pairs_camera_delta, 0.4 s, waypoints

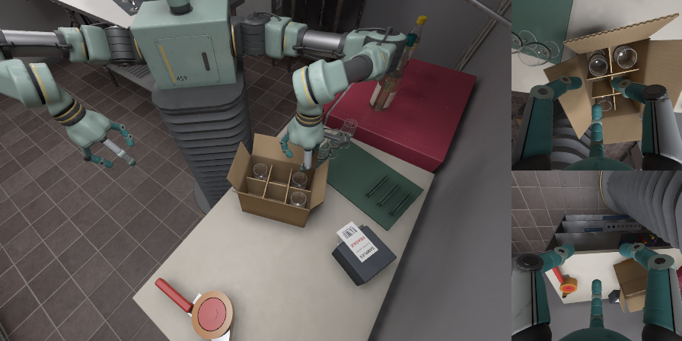R -371 -41 647, 27 54 80, 88 -47 1, 75, tips 0 -45 146, 40 23 146, -39 23 146. L 129 -36 651, 6 55 83, 5 83 -55, 51, tips 0 33 146, 29 -17 147, -29 -17 147. Base. Camera 754, -6 -55 -83

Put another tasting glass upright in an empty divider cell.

R: position x=+1 y=-1 z=+0 rotation rx=+0.0 ry=+0.0 rz=+0.0 grip=+1 index index_x=+0 index_y=+0 index_z=+0 middle middle_x=+0 middle_y=+0 middle_z=+0 | L: position x=+72 y=-69 z=+56 rotation rx=-1.7 ry=-15.9 rz=-24.5 grip=+1 thumb thumb_x=+0 thumb_y=+1 thumb_z=+0 index index_x=+0 index_y=+0 index_z=+0 middle middle_x=+1 middle_y=+0 middle_z=+0 | base forward=+0 left=+0 turn_left=+0.0
